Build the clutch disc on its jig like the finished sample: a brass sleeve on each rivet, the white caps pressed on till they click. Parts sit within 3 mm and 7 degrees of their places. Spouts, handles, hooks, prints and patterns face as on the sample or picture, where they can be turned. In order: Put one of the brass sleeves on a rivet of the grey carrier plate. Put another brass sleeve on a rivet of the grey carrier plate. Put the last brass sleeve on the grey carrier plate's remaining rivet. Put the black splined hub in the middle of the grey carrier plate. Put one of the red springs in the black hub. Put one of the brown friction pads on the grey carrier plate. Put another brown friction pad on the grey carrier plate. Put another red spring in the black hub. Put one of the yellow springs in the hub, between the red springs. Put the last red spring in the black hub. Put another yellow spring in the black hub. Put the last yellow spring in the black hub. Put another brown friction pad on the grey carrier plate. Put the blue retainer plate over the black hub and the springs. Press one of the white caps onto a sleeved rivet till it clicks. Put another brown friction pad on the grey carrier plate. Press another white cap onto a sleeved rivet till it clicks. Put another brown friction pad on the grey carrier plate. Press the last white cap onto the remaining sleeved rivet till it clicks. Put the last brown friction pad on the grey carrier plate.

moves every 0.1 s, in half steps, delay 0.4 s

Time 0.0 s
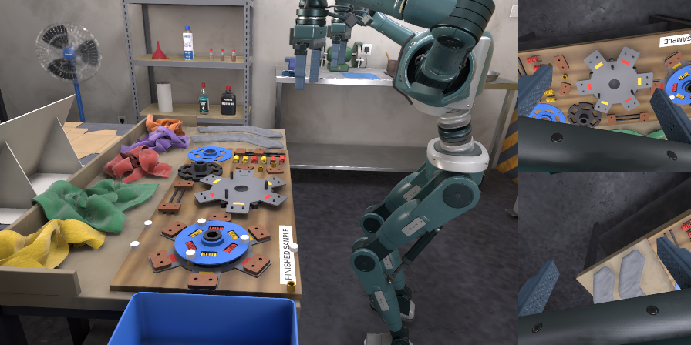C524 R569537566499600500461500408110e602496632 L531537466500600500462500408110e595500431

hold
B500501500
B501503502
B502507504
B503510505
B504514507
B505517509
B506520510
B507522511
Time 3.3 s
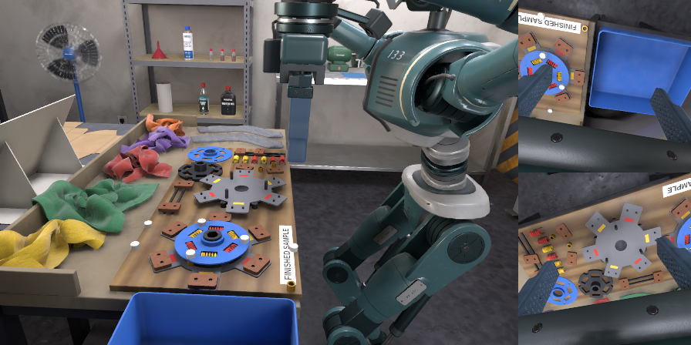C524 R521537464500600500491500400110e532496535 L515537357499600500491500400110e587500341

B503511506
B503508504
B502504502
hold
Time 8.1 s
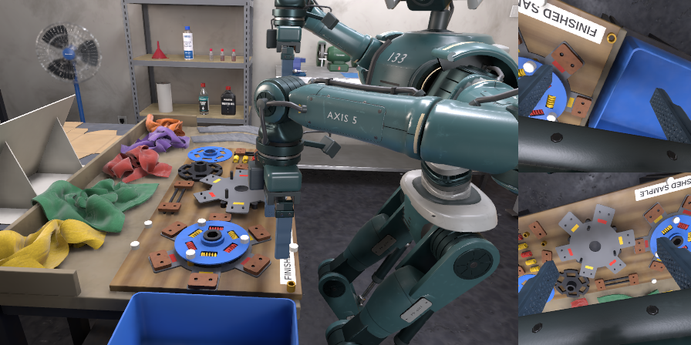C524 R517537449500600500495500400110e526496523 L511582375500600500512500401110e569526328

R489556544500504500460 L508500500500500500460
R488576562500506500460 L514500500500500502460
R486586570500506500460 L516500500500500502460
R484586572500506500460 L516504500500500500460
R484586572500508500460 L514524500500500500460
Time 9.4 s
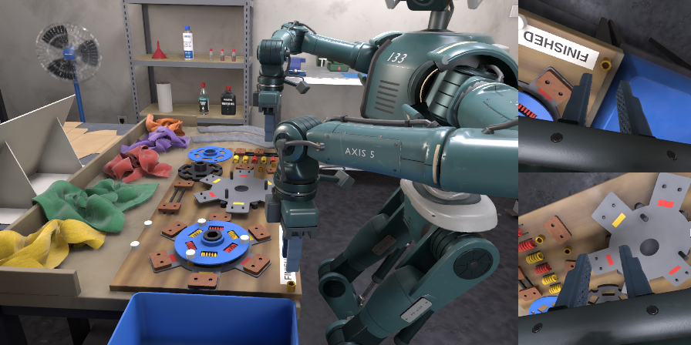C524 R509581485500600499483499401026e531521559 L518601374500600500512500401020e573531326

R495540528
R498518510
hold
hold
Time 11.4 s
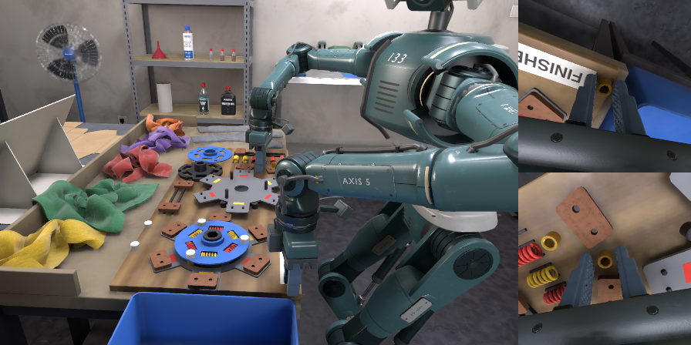C524 R504609503499600500477500403023e537533568 L518609374499600501513501401018e572532326

hold
R500482498
R502462490
R503448460
R506444428
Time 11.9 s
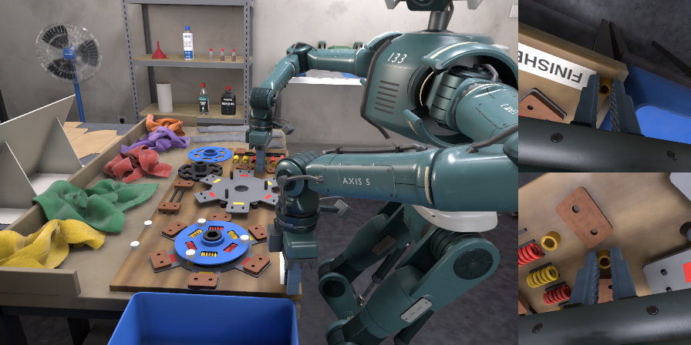C524 R504609503499600500477500403014e537533568 L518609374499600501513501401014e572532326

R510462402
R511486388
R513500386e450498401
R511500392
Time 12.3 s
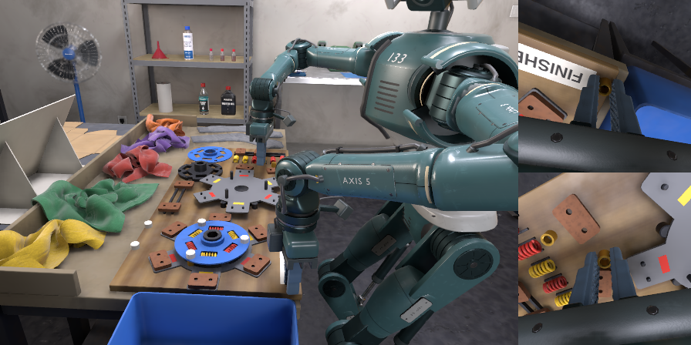C524 R505598495499600500477500403014e533529563 L518609374499600501513501401014e572532326

R508500422
R505502456
R502502482
hold
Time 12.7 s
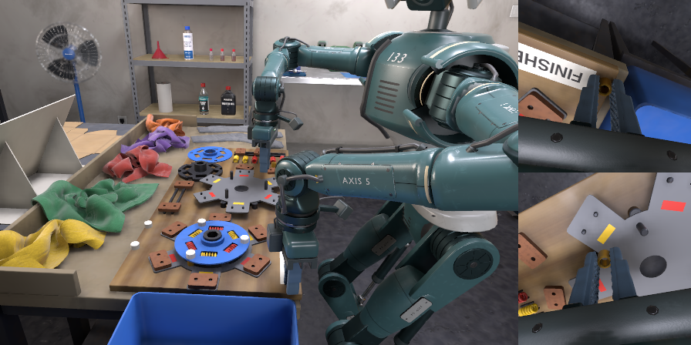C524 R507597470500600500477500403014e522528542 L518609374499600501513501401014e572531327

R500500500
R500500500
hold
R500502498
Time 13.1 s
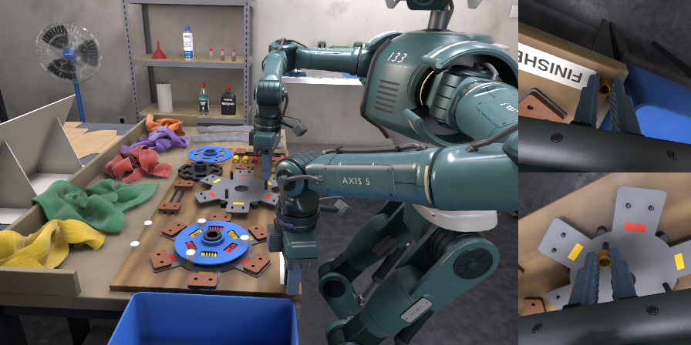C524 R508597464499600500477499403014e520529537 L518609374499600501513501401014e572531327

R500504498
R500508500
R500510500
R500510500
R500510500
R500514500
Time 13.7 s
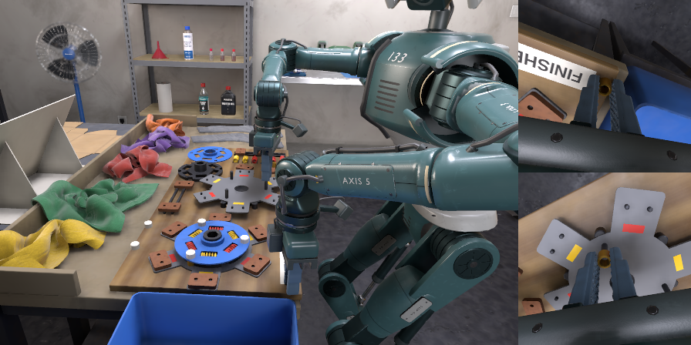C524 R508598463500600500477500403014e520529537 L518609374499600501513501401014e572531327

R500512500
R500510500
R500510500
R500510500
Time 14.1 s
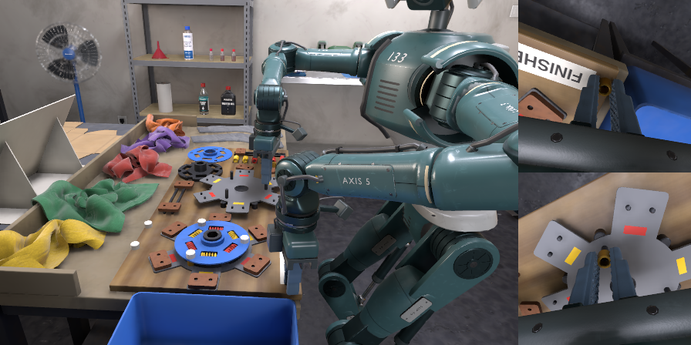C524 R508600464499600500477500403014e520531536 L518609374499600501513501401014e572531327

R500510500
R500510500
R500510500
hold
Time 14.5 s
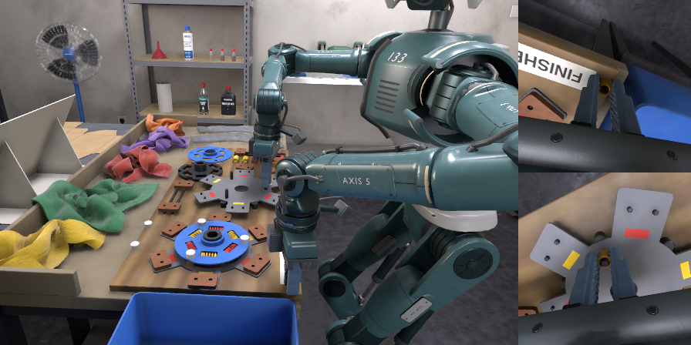C524 R508603464500600500477500403014e520532536 L518609374499600501513501401014e572531327

hold
R500502500500500500510
R500502500500500500508
hold
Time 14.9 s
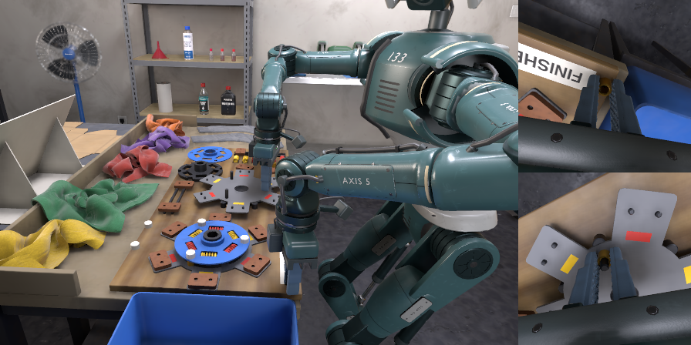C524 R508604463499600500477500403014e520533536 L518609374499600501513501401014e572531327

hold
hold
hold
R500482500 L492474512
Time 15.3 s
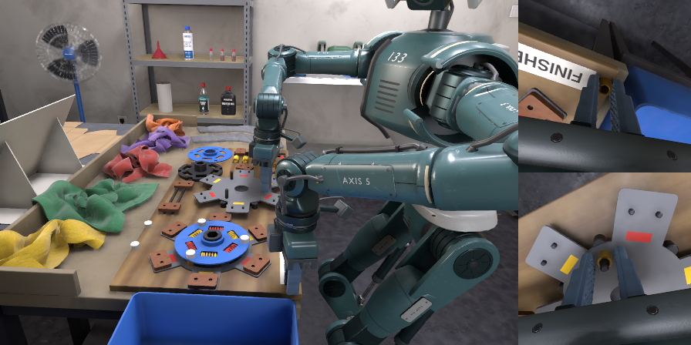C524 R508605463499600500477500403022e520533536 L518609374499600501513501401014e572531327

R500466500 L485448530
R500464502 L472444561e438474520
R500472508500506500500 L460456589e401464536
R503484530500522500500 L453476601e387466551
R507494554500538500505 L451492605500500500500e388476563
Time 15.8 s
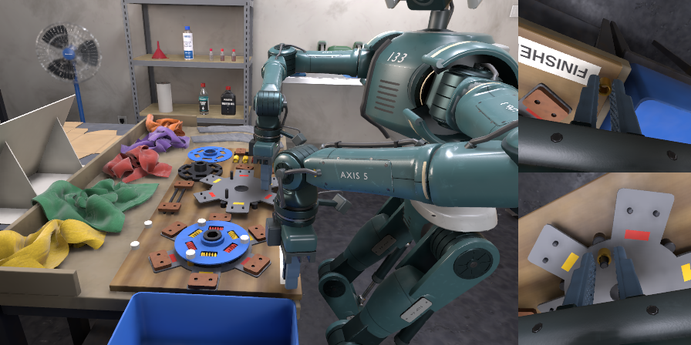C524 R508600463499600500477500403022e520531536 L516602379499600501513501401014e570530327

R510500574500550500500 L453500605e398484569
R510502584500560500500 L453502605e406488576
R510500588500562500500 L453500605e414492584
R510500590502562498500 L453500605e422494592
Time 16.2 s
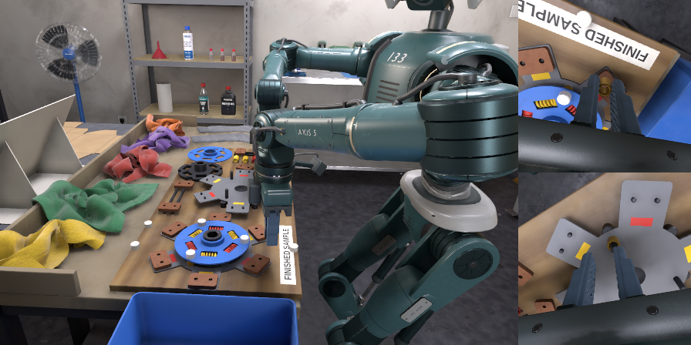C524 R509597472499600500457499410027e522529543 L506597402500600500513500401014e547523338

R510500590502564498500 L451500605
R512502588500564500500 L451500605
R512514586500562500500 L453500603
R512528580500556500500e557506557 L456500595
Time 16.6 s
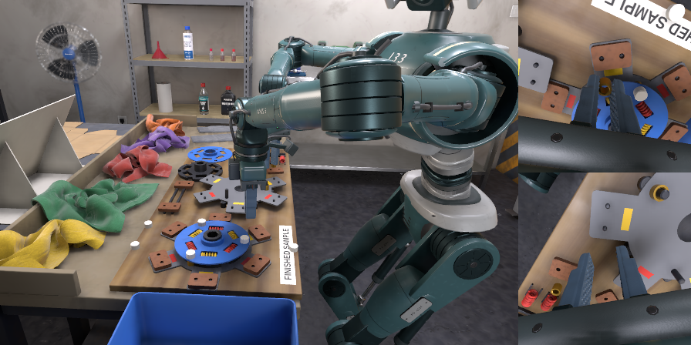C524 R511597489499600500424499435027e531528561 L496597422500600500513500401014e527521357

R507536558500540500500 L468502569
R503536534502524500500 L481502538
R502524516502512500500 L490502514
L496500504
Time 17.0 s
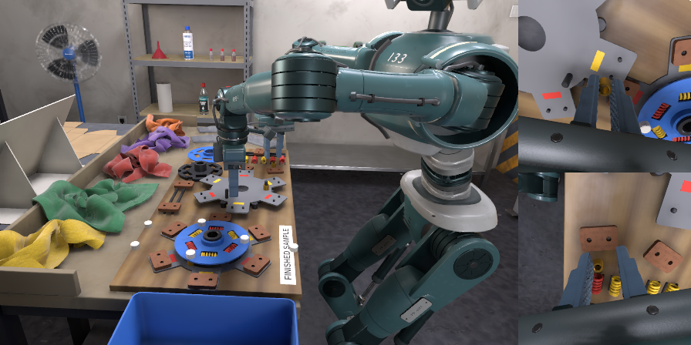C524 R514601510499600499402499480027e545529575 L485597447500600501513500401014e516523379

R500500500
hold
L500500498
hold
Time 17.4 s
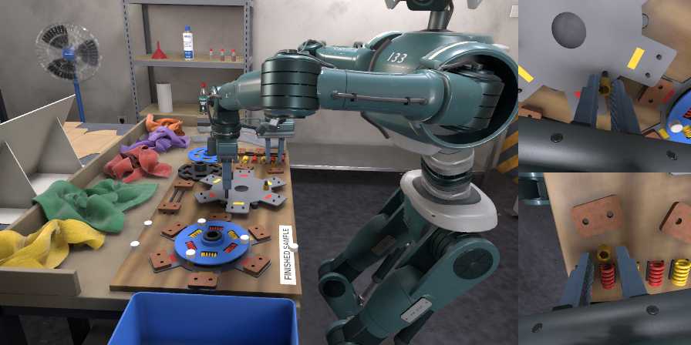C524 R515605513499600500401499488027e548532578 L484598451500600501513501401014e514524384

L500502498
L500506498
L500510498
L500510500
L500510500
L500510500
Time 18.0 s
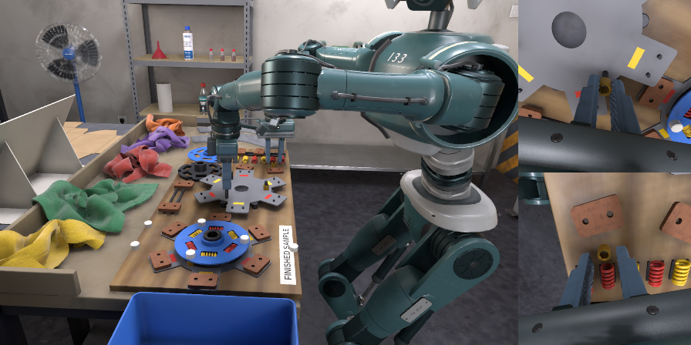C524 R515605513499600500401499488027e548531578 L484598450500600501513501401014e514525384

L500510500
L500510500
L500510500
L500508500
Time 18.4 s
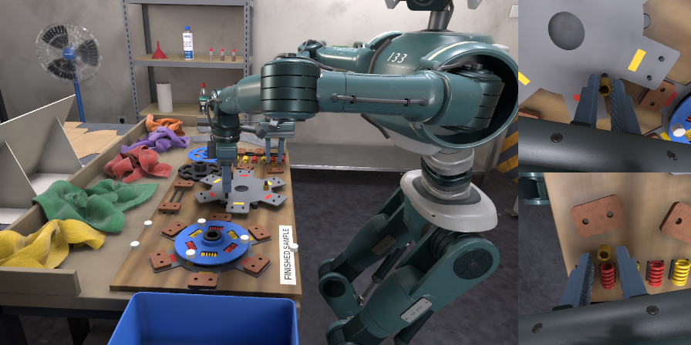C524 R514605513499600500401499488027e548531578 L484601450500600501513501401014e514526384

L500508500
L500510500
L500510500e500496502
L500506500e500494502
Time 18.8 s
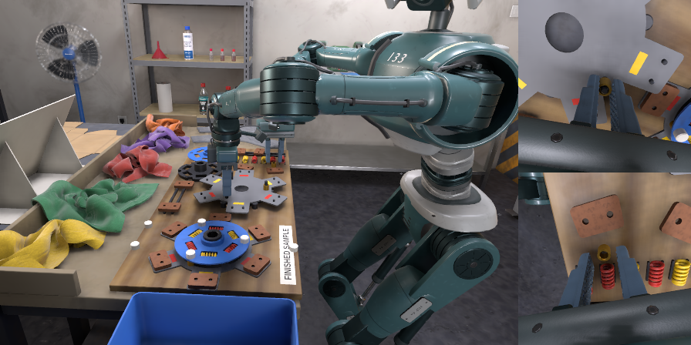C524 R514605513499600500401499488027e548531578 L484603450500600501513501401014e514527385

hold
hold
R500508500
R502516500
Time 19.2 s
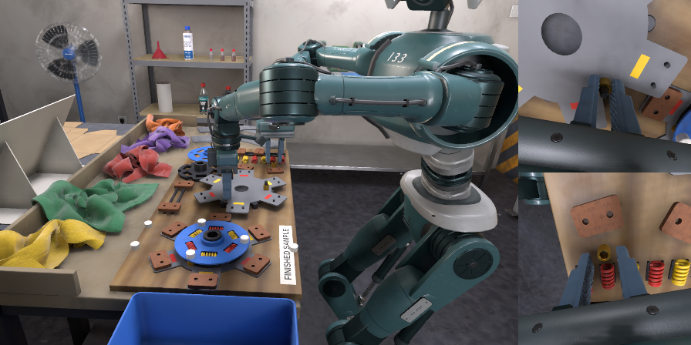C524 R514605513499600500401499488027e548531578 L484604450500600501513501401014e514527385

R502516500
R500512500
R500508500
hold
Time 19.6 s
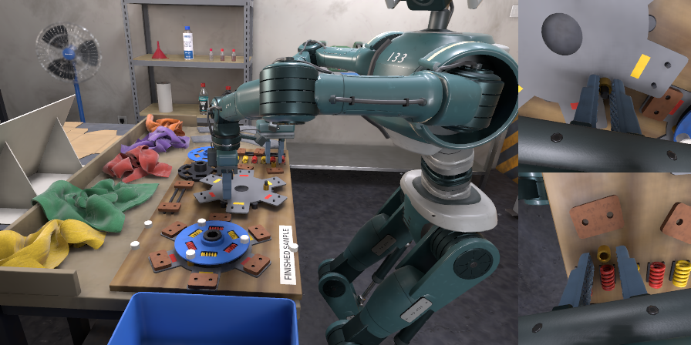C524 R515607513499600500401499488027e547532578 L484604450500600501513501401014e514527385

hold
R500500500500500500473 L500500500500500500510
L500500500500500500508
hold
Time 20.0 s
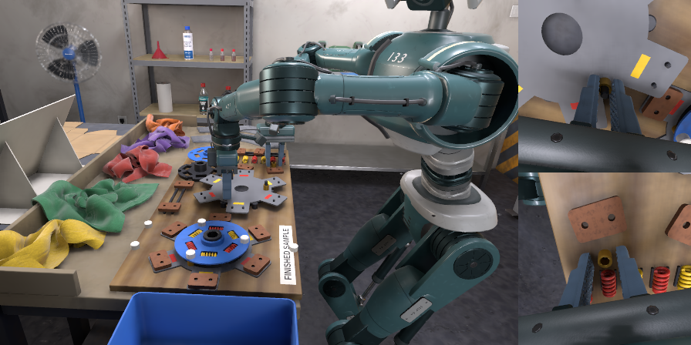C524 R515609513499600500401499488027e547533578 L484604450500600501513501401014e514527385

hold
hold
hold
L500474500
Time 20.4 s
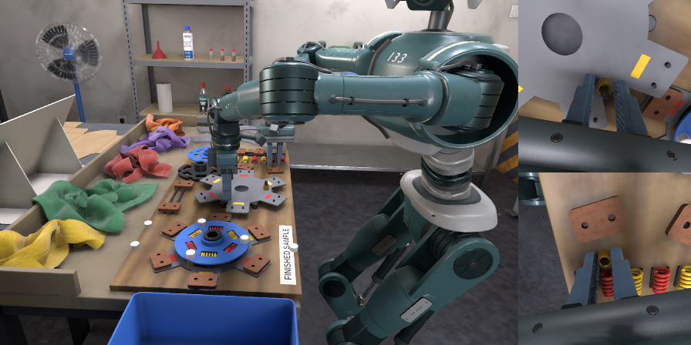C524 R515609513499600500401499488014e547533578 L484604450500600501513501401022e514527385

R498496498 L498448498
R490482488500494500500 L494442488500502500500
R477466473500484500500 L487454472500506500500
R455450449500470500500 L473474443500510500500
R432444426500458500500 L462492417500514500500
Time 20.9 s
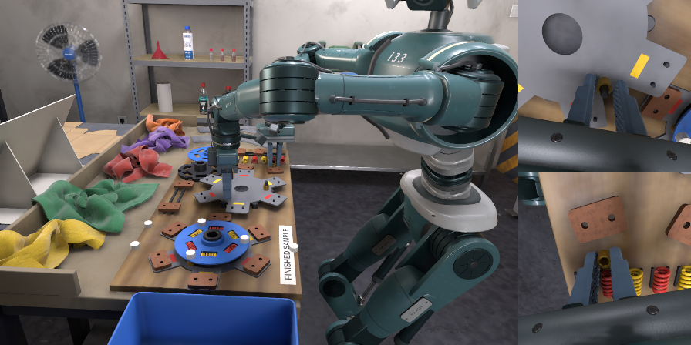C524 R515608513499600500401499488014e547533578 L483599450499600501513501401022e514524384

R424462412500450500500 L456500405500514500500e519500450
R424486412500448500500 L456502411500514500500
R424498416500450500500 L468500437498512500500
R428500418500454502500 L483500460498506500500
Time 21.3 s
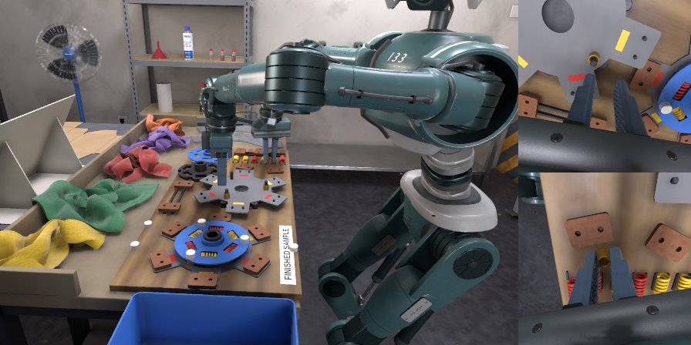C524 R507600505499600500404499471014e537529568 L479592441499600501508501400022e517522376

R449504441500466502500 L492500482
R469506467498480502500e485500462
R486504486498490502500
hold
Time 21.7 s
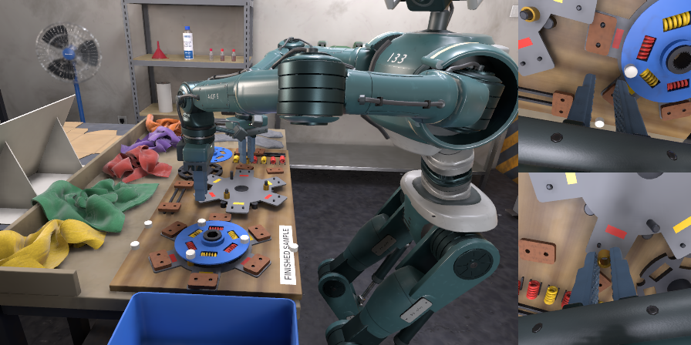C524 R490596485500600500422500437014e524530548 L471592424499600501498501400022e520523369

hold
hold
hold
R500502502
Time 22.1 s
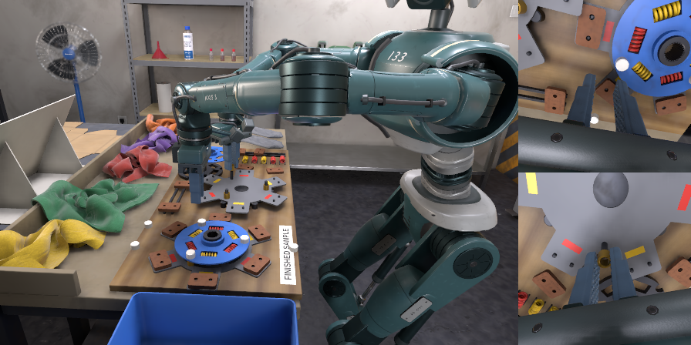C524 R484597478499600500432499427014e522530542 L470592423499600501498501400022e520522368

R500504502
R500508500
R500510500
R500510500
R500510500
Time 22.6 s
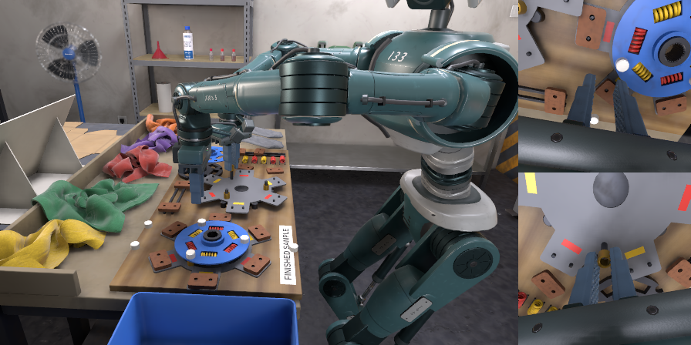C524 R484597479499600500432499427014e522530543 L470592423499600501498501400022e520522368

R500510500
R500510500
R500510500
R500510500
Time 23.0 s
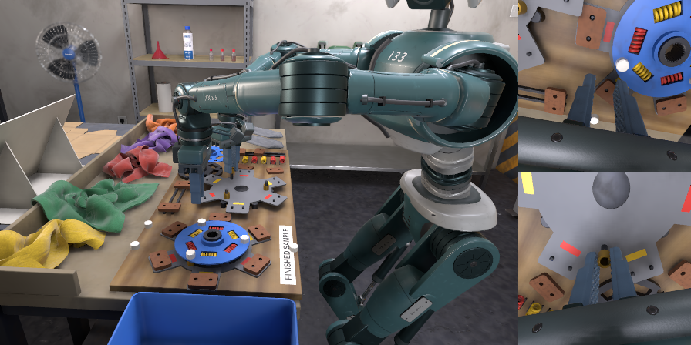C524 R484600479499600500432499427014e522531542 L470592423499600501498501400022e520522368

R500510500
R500510500
R500510500
R500508500
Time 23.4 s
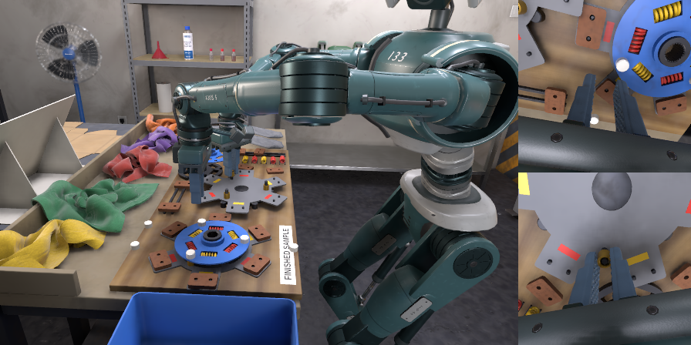C524 R484602479499600500432499427014e522532542 L470592423499600501498501400022e520522368

R500504500
R500502500
hold
hold
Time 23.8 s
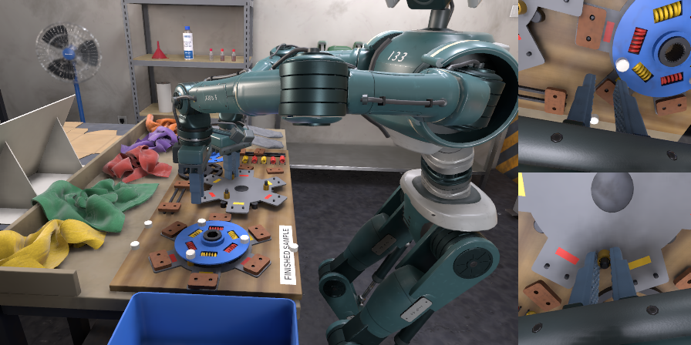C524 R484604479499600500432499427014e522533542 L470592423499600501498501400022e520522368

R500502500500500500510
R500502500500500500508
hold
hold
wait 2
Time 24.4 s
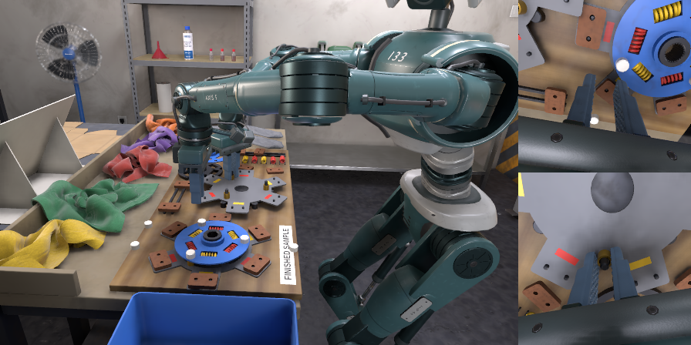C524 R484604479499600500432499427022e522533542 L470592423499600501498501400022e520522368

R500478500
R500458500
R498466500
R494488504500498498500
R475498521500490498500
R455500535500482500527
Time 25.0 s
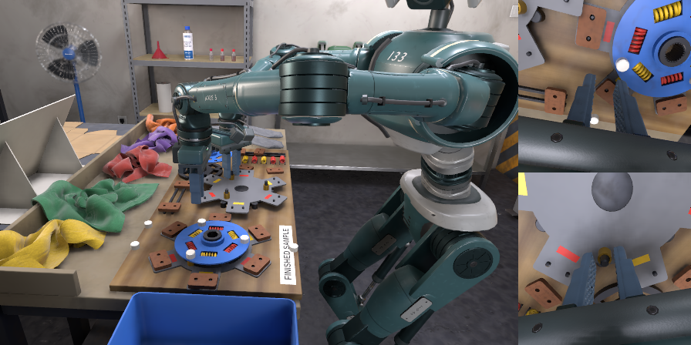C524 R484600479499600500432499427022e522531542 L470592423499600501498501400022e520522368

R439500546500476500500
R429500554500472500500
R427500556500470502500
R431502552500472502500
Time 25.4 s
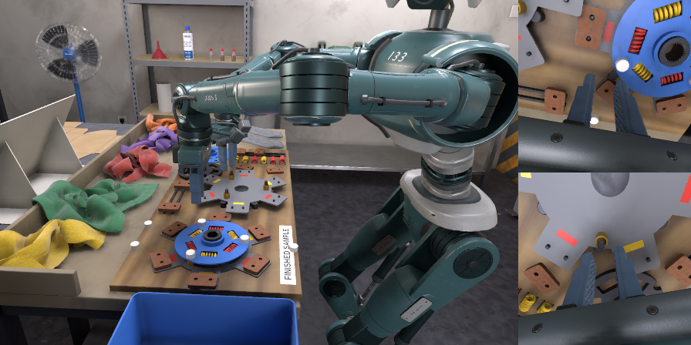C524 R479598483500600500437500422026e522531543 L470592423499600501498501400022e520522368

R449510537502480500500
R471516521502488500500
R488512508500494502500
hold
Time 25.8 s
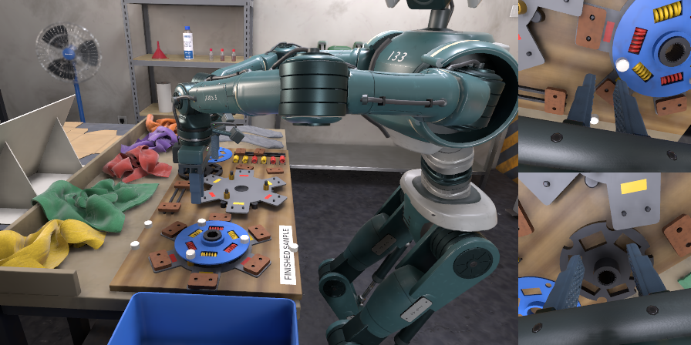C524 R462598496500600500457499410049e522533542 L470592423499600501498501400022e520522368

R500500500
hold
R500502500
R500510500
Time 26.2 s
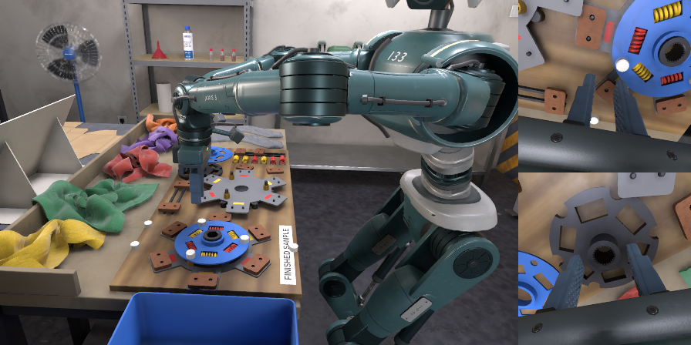C524 R459600498499600500461499408049e521534540 L470592423499600501498501400022e520522368

R502518500
R502522500
R500520500
R500514500
R500508500
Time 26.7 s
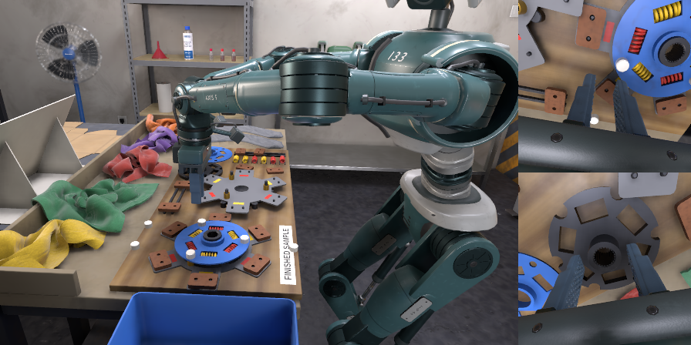C524 R460603498499600500461499408049e521535540 L470592423499600501498501400022e520522368

R500504500
hold
R500500500500500500476
hold
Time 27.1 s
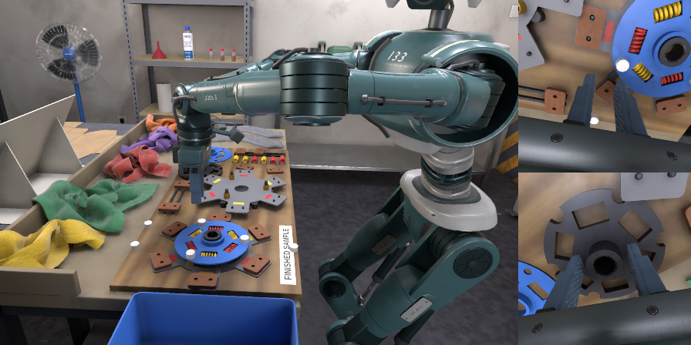C524 R460606498499600500461500408049e521537539 L470592423499600501498501400022e520522368

hold
hold
hold
hold
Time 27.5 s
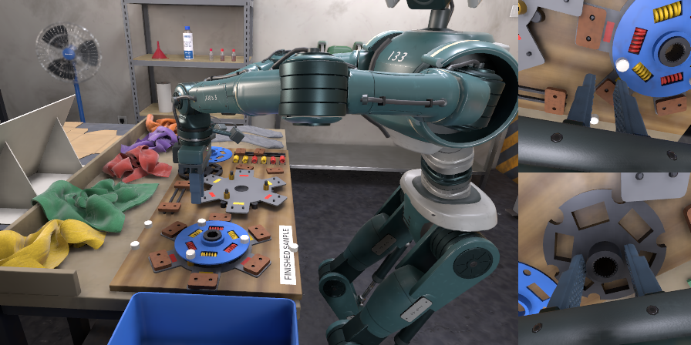C524 R460606498499600500461500408035e521537539 L470592423499600501498501400022e520522368

R500496500
R498492500
R492492502
R486492504
R484492504
R486488506
R494468502
